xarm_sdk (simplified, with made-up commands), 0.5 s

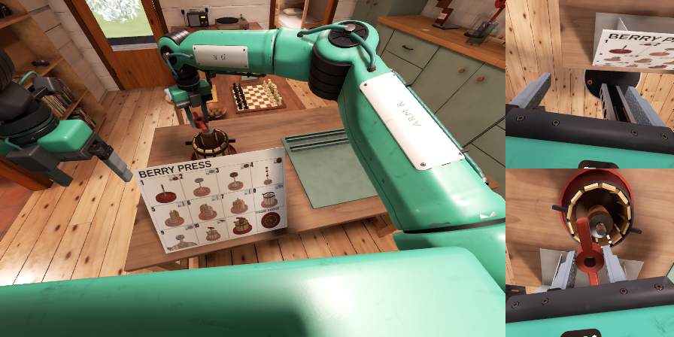R 628 142 260, -1 0 -100, 44 -90 -1, 37. L 349 299 336, 0 -1 -100, 1 -100 1, 110. Base. Camera 130 -3 617, 61 -5 -79, -8 -100 0
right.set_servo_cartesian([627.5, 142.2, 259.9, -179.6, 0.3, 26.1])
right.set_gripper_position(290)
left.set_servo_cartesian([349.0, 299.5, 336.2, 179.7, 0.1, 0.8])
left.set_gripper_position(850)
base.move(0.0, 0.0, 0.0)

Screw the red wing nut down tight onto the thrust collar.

right.set_servo_cartesian([656.8, 129.7, 244.0, -179.6, 0.3, 26.1])
right.set_gripper_position(212)
left.set_servo_cartesian([349.5, 299.1, 336.1, 179.7, 0.2, 0.8])
